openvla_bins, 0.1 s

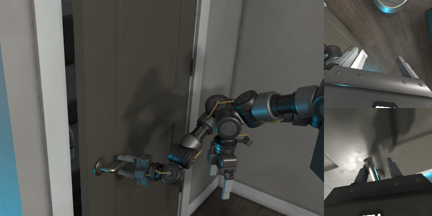R -154 218 1416, -93 -12 35, 0 95 31, 51. L 176 231 1148, -5 91 42, 18 42 -89, 110. Camera 1685, 5 -91 -42

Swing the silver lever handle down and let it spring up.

128 128 128 130 128 127 115 128 128 128 128 128 128 255
